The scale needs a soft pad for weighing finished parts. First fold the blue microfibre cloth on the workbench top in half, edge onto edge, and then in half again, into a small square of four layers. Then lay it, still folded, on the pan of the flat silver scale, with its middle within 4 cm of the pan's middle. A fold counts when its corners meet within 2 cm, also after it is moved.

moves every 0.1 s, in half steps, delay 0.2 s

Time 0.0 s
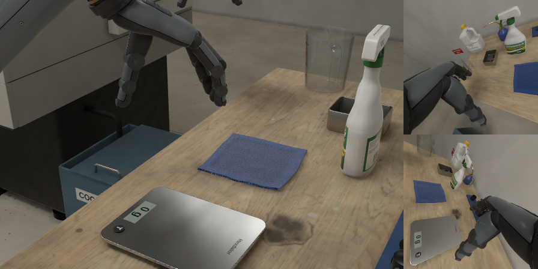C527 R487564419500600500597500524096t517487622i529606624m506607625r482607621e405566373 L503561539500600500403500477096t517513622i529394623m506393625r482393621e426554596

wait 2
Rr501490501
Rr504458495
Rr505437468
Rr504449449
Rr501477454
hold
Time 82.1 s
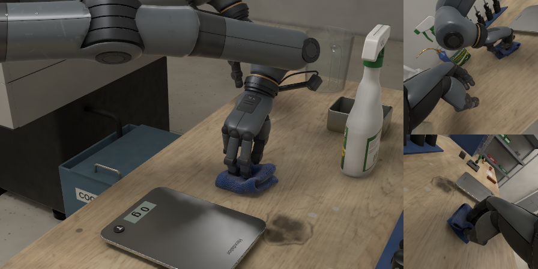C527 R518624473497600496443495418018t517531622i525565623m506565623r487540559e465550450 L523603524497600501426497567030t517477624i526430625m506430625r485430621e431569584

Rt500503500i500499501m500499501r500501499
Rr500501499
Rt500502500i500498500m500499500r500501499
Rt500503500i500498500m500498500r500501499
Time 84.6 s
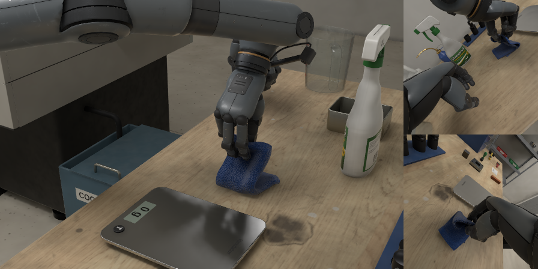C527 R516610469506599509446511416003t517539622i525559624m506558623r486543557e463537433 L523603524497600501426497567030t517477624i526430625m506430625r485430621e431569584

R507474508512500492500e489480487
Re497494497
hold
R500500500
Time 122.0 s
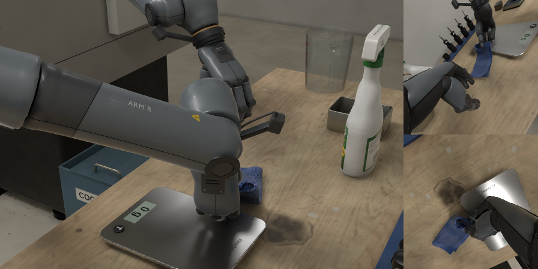C527 R508617444513553584492585448002t517539623i524557624m506557625r486543558e427539383 L507607495498600503440496580039t517481624i526425625m506425625r485425621e435547579

hold
hold
L500500500
hold
R500496506492502500500 L494502502500494500500
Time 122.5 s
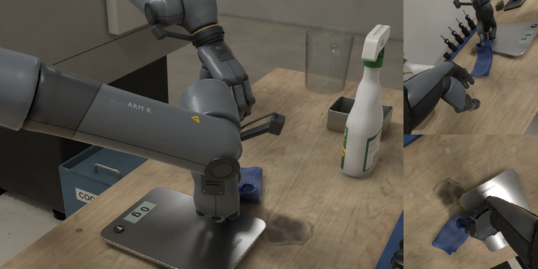C527 R508617443513553584492585448002t517539623i524557624m506557625r486543557e427539383 L507607496498600503440497580039t517481624i526425625m506425625r485425621e434547580

R501490516478504505500 L481506506500486500500
R502484527468504506500 L469512514500480500500
R503482530463504508500i500496499 L459518521500476500500
R504484532463504508500 L456520520500478500500
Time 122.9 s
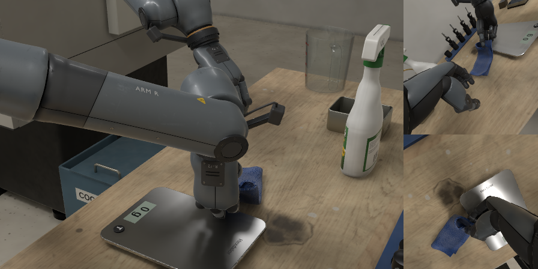C527 R509616446513564575489577437002t517539623i524557624m506557625r486543558e430537386 L503608497498600503433497574040t517481624i526425625m506425625r485425621e433546584

R506486534463506508500t501508498i500495499m500496498r500500499 L463516516500480500500
R506490534464506507500t500506498i500496499 L476512510500486500500
R507494536464504507500t501508498i500495499
R507498536463504510500t500505499i500496499 L498500501501498502500
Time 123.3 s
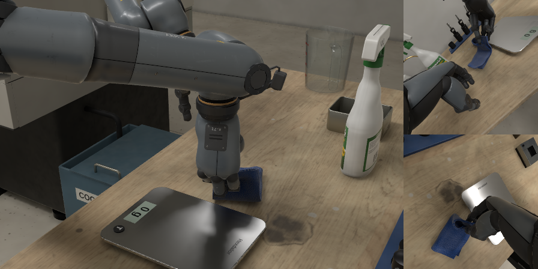C527 R509614451512581557483558420001t517539623i524557625m506557625r486543557e438535392 L496611500498600502423497564040t517481624i526425625m506425625r485425621e430546589

R505500536463506510500t501507498i500495498e555488575
R504504534465506509500t500506498
R505504536465504509500
R504508534465502509500
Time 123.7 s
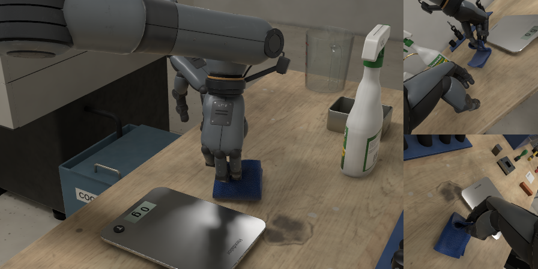C527 R511614458507595529477530408001t517540623i524557625m506557624r486543557e453533410 L495612500497600502422496562040t517481624i526425625m506425625r485425621e429546590

R506512534465502509500
R504510526473502507500
R502506512487500504500r500500501
hold
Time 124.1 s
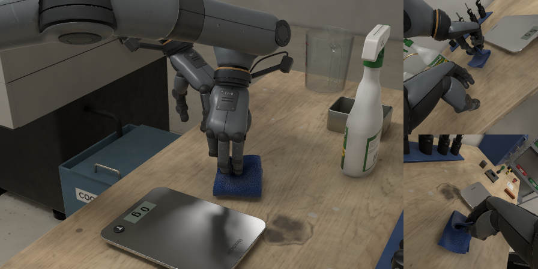C527 R512617464501600505474505404001t517540623i524557624m506557624r486543557e461536427 L496612500497600502422496562040t517481624i526425625m506425625r485425621e429546590

hold
L499500498
hold
hold
